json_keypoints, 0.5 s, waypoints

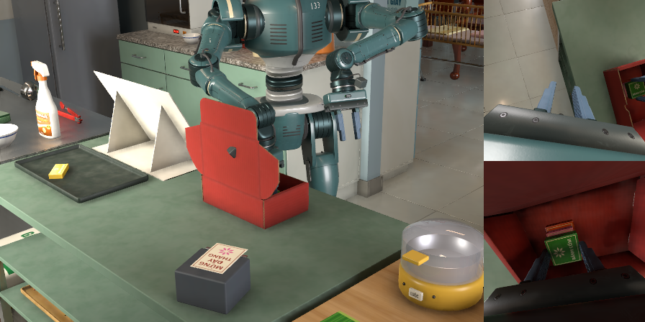R 600 -244 57, -3 5 -100, -88 -47 1, 56. L 555 12 165, 40 1 -92, 0 -100 -1, 32. Base. Camera 2217 -669 777, -91 21 -36, 23 97 -3
{"right": {"points": [604.1, -249.2, 176.7, 634.1, -226.0, 56.6, 566.7, -261.5, 57.1]}, "left": {"points": [507.8, 11.4, 275.6, 555.4, -13.8, 165.2, 555.2, 38.7, 165.6]}, "base": [0.0, 0.0, 0.000]}

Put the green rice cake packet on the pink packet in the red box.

{"right": {"points": [605.0, -249.5, 175.8, 640.3, -223.5, 55.7, 562.4, -264.6, 56.3]}, "left": {"points": [508.3, 11.0, 275.3, 555.8, -14.1, 164.8, 555.6, 38.4, 165.3]}, "base": [0.1, 0.1, 0.000]}
